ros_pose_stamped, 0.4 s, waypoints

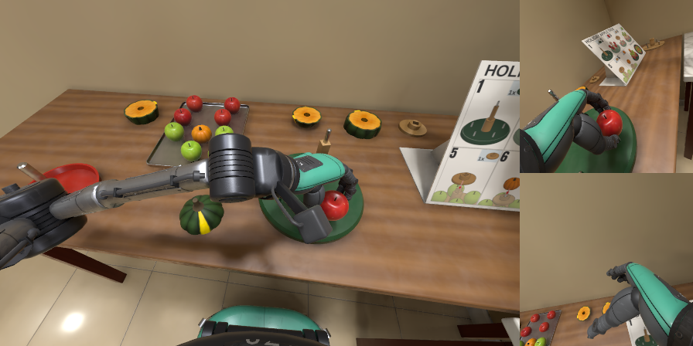R 517 -350 449, 33 71 -62, 91 -40 2, 96, tips 15 -12 123, 21 106 124, 4 106 125, -13 107 122, -28 104 102. L 328 -108 109, -3 -38 -92, -65 71 -27, 46, tips 15 -17 124, 24 -78 125, 6 -78 125, -10 -43 56, -22 -42 51. Base. Head 4 44. Camera 133 6 432, 62 5 -78, 7 -100 -1
right_pose: {position: {x: 0.5168, y: -0.3502, z: 0.4494}, orientation: {x: -0.752, y: -0.496, z: -0.369, w: 0.228}}
right_gripper: {position: 0.0960}
right_thumb: {thumb_x: 0.0149, thumb_y: -0.0120, thumb_z: 0.1231}
right_index: {index_x: 0.0211, index_y: 0.1056, index_z: 0.1242}
right_middle: {middle_x: 0.0039, middle_y: 0.1063, middle_z: 0.1253}
right_ring: {ring_x: -0.0125, ring_y: 0.1067, ring_z: 0.1216}
right_little: {little_x: -0.0281, little_y: 0.1044, little_z: 0.1022}
left_pose: {position: {x: 0.3280, y: -0.1083, z: 0.1087}, orientation: {x: 0.340, y: -0.920, z: 0.178, w: 0.082}}
left_gripper: {position: 0.0462}
left_thumb: {thumb_x: 0.0153, thumb_y: -0.0168, thumb_z: 0.1242}
left_index: {index_x: 0.0241, index_y: -0.0777, index_z: 0.1252}
left_middle: {middle_x: 0.0065, middle_y: -0.0783, middle_z: 0.1249}
left_ring: {ring_x: -0.0103, ring_y: -0.0427, ring_z: 0.0558}
left_little: {little_x: -0.0219, little_y: -0.0416, little_z: 0.0512}
base: {forward: 0.0000, left: 0.0000, turn_left: 0.000}
head: {pan: 0.069, tilt: 0.774}

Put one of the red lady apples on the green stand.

left_pose: {position: {x: 0.3306, y: -0.1063, z: 0.1004}, orientation: {x: 0.340, y: -0.920, z: 0.178, w: 0.082}}
left_gripper: {position: 0.0314}
left_thumb: {thumb_x: 0.0165, thumb_y: -0.0316, thumb_z: 0.1215}
left_index: {index_x: 0.0226, index_y: -0.0708, index_z: 0.1245}
left_middle: {middle_x: 0.0064, middle_y: -0.0712, middle_z: 0.1240}
left_ring: {ring_x: -0.0104, ring_y: -0.0429, ring_z: 0.0554}
left_little: {little_x: -0.0213, little_y: -0.0412, little_z: 0.0516}
base: {forward: 0.0001, left: 0.0000, turn_left: 0.001}
